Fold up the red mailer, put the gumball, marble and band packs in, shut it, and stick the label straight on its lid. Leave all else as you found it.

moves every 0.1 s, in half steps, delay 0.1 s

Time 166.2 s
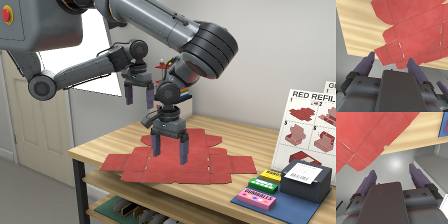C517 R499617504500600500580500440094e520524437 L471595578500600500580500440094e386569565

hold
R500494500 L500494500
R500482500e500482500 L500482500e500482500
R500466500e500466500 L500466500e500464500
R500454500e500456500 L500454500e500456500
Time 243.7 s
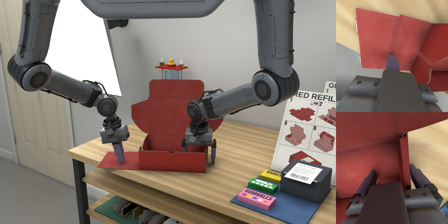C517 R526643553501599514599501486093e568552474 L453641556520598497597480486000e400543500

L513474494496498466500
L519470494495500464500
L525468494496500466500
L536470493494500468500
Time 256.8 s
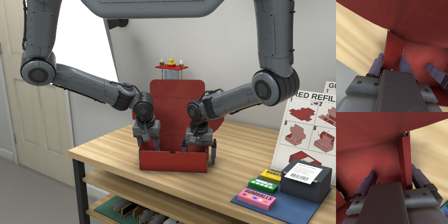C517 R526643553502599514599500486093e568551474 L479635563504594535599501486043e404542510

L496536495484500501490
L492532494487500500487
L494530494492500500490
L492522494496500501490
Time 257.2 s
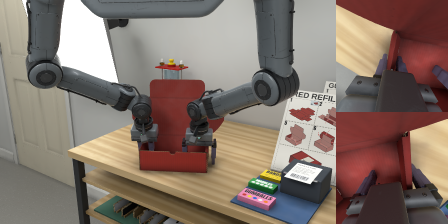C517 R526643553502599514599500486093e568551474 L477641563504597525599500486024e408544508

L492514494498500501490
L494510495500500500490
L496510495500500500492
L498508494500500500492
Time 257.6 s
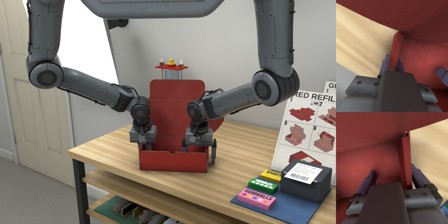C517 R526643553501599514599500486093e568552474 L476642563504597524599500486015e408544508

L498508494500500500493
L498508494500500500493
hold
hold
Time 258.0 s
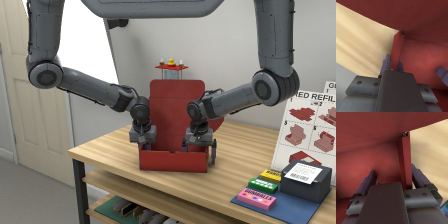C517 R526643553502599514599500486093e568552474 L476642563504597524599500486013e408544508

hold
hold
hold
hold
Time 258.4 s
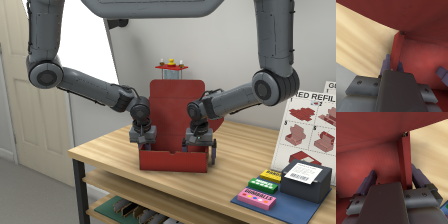C517 R526643553502599514599500486093e568552474 L476642563503597524599500486013e408544508

hold
L501508496512500498506
L501510496526500496500
L500516494532500494500
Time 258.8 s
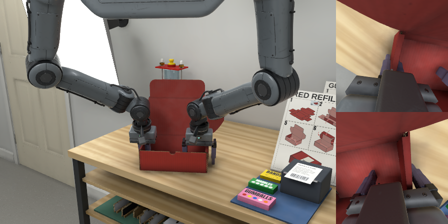C517 R526643553502599514599500486093e568552474 L476642564504596528599500486013e408544508

L499522490528500495506
L498528486522500497500e496496508
L498532482
L497534478
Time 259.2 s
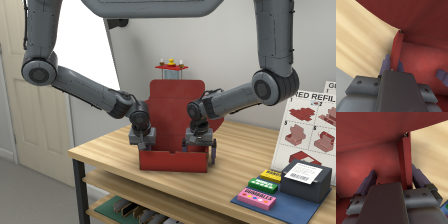C517 R526643553502599514599500487093e568551474 L476642565505592539599500486014e405542509

L497536478510502499500
hold
L497536478510502499500
R503520489
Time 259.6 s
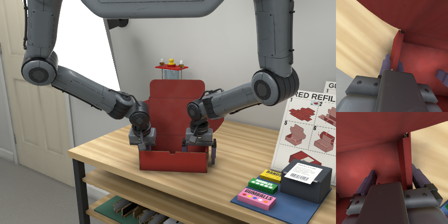C517 R526643553501599514599500487093e568551474 L476642565505592539599500486014e405542510

hold
L497532478510502499526
R501512491499502496500 L498520488504500499500
R502506493500500500500 L501506497500500500500
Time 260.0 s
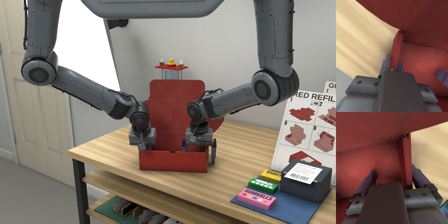C517 R526643553501599514599501487093e568552474 L476642565505592539599500486014e405542510

R501502496 L501502502
R501496496499500496500 L501496502504500499500
R501464496495500497500 L500468494490500501500
R501428496491502499500 L502436485473500502500
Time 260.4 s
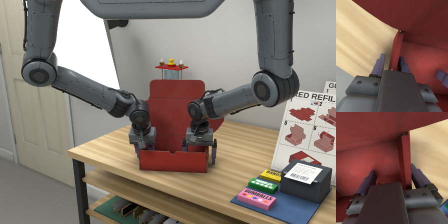C517 R526642552501599512599501487094e568552474 L476641564505593536599500486040e405543510

R500424494489500499500 L498426486470500503500
R502436493490498501500 L491434486472500505500e533520473
R503442491490498501500 L491438484474500504500
R505446488492498500480 L488440487476500503490
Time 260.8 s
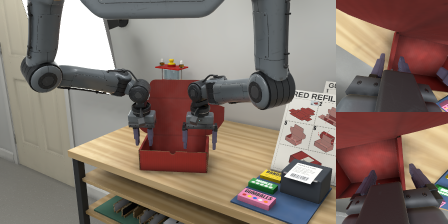C517 R527626551500600505599501487094e564553468 L475626561502599515599500486040e407545504

R512462477494492500500 L476454489482500503500
R519480467496486499500 L466468492488500502500
R518488463497484499500 L461472495492498502500e581518450
R518488465497484499500 L460474498494498502500e609516428
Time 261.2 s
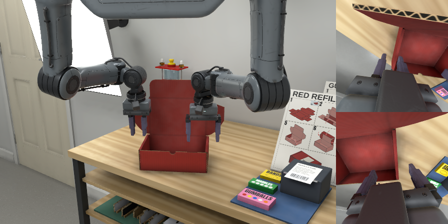C517 R529619545500600501600500495084e559553462 L469616559501600504599499486029e422550497

R523488459497482499500 L457478488492498502500e609506434
R533494437498470501500 L434476489495496504500e584500446
R545502410500458500500 L414472493499496503500e553496454
R554506393500452500500 L420478492501496502500e529496466
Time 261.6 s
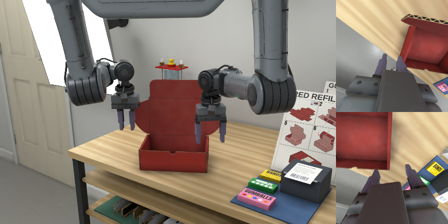C517 R534616536500600500600500510074e559551452 L460611558501600500599499488030e444552483

R557506394500448500500 L442482495e512498477
R556506397500448500500 L468490499e503500489
R556504397499450498500e585448431 L489496499e497500497
R557506394499452498500e624434447 Le496500499
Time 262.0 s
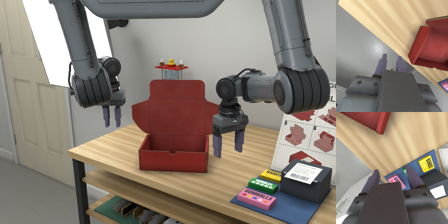C517 R547617510500600500586500551074e568544431 L447607557500600500599500490030e448551478

R556512397498452501500
R548532407499464503500
R541552422501478502500
R532556442500488500500
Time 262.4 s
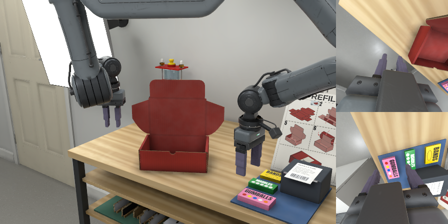C517 R559622488500600500567500575074e598527424 L447607557500600500599500490030e448551478

R521550460
R510532480
hold
hold
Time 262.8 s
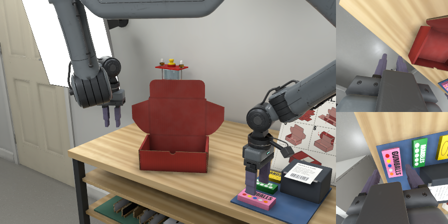C517 R562631481500600500564500577074e606521425 L447607557500600500599500490030e448551478

hold
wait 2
R499500503 L501500502
R497500505
L501500502
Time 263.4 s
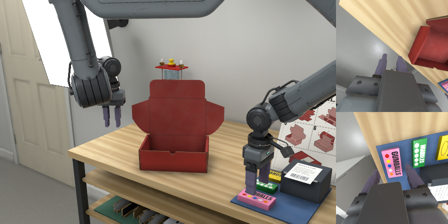C517 R562631481500600500564500577074e606521425 L447607557500600500599500490030e448551478

hold
R500500500
hold
R500504500
R503528501500496500500
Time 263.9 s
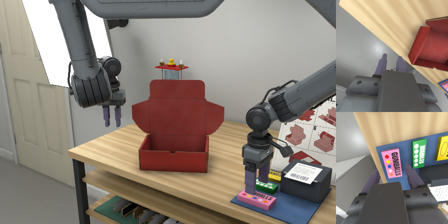C517 R562631482500600500564500577074e606522425 L447607557500600500599500490030e448551478

R503552503500492500500
R501554504
R500540500
R501522497
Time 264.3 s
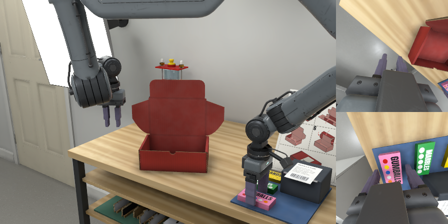C517 R563641482500600500561500579074e604526428 L447607557500600500599500490030e448552478

hold
hold
R498498501500500500475
R500500500
hold
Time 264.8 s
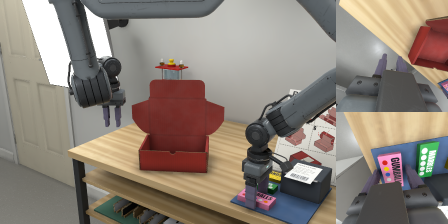C517 R563642482500600500561500579074e603527429 L447607557500600500599500490030e448551478

hold
hold
hold
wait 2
R498464501
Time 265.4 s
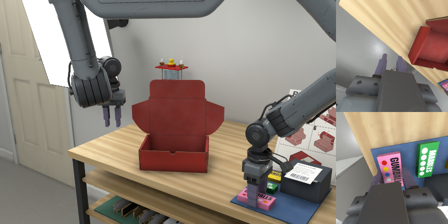C517 R563642482500600500561500579051e603527429 L447607557500600500599500490030e448551478

R497426503500502500500
R488408521500510500500
R469408548500520500500
R449436577500532500500
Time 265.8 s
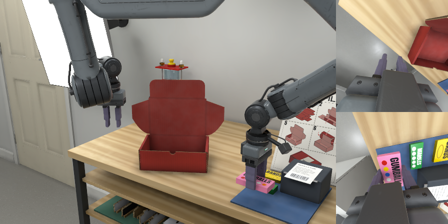C517 R561627485500600500565500576051e605523426 L448607557500600500599500490030e448551478

R438468595500544500500
R430484606500548500500
R429488606499548498500
R430488606499548498500
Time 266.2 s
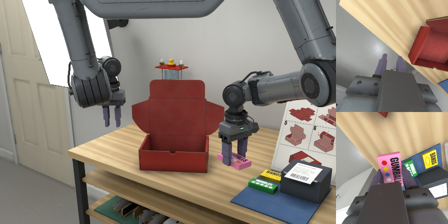C517 R549620503499600500584500555051e581538427 L447607557500600500599500490030e448552478

R430488606500546500500
R430488606500546500500
R430488604500548500500
R427488602502546499500
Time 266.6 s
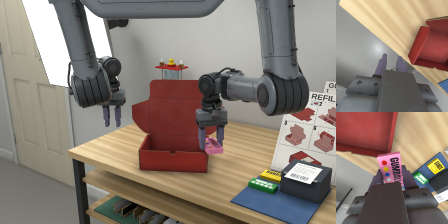C517 R532617529500600499598500517051e563550445 L447607557500600500599500490030e448552478

R424490597502542499500
R411494583500532500500
R397500566501522502500
R390506545503512501500
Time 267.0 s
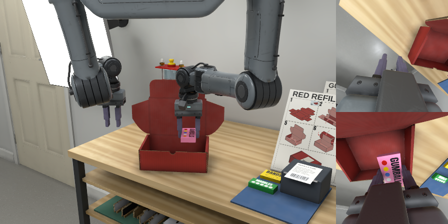C517 R516616547500600499600499491051e555553467 L448607557500600500599500490030e448552478

R392510530
R408508520
R431506515
R464504507
